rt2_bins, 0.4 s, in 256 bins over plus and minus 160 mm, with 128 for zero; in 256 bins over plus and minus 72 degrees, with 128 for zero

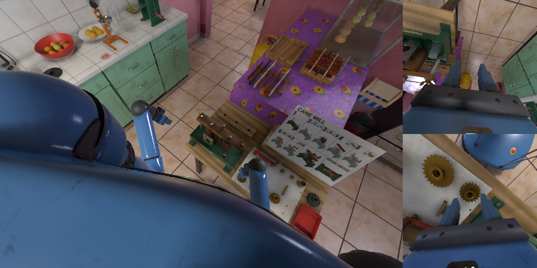R 353 -135 837, 0 0 -100, -51 86 0, 49. L 421 396 1014, 41 -11 -90, 26 97 0, 41. Base. Camera 87 26 1731, 41 19 -89, 41 -91 0

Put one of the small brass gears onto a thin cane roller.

0 128 128 104 128 128 128 123 128 128 128 128 128 128 144 128 128 128
